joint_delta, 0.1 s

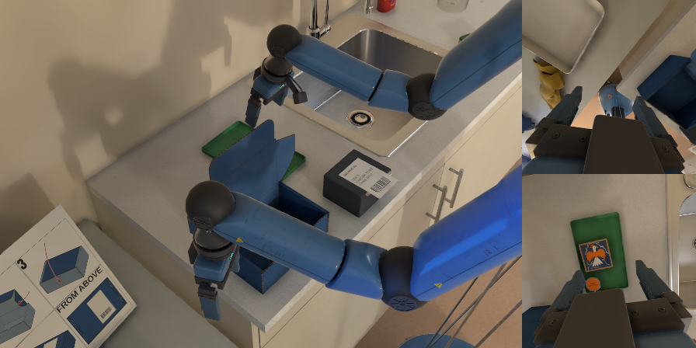R joints 5 27 82 -5 -93 18, 648 -286 146, 25 -11 -96, -40 -92 0, 94. L joints 3 26 89 0 -115 -3, 575 242 166, 0 0 -100, 0 -100 0, 94. Torso joints 845. Base. Camera 313 786 1049, 22 -67 -71, -96 -28 -3

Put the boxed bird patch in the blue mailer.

R501497506500498499500 L499498505500498500500 B517506509
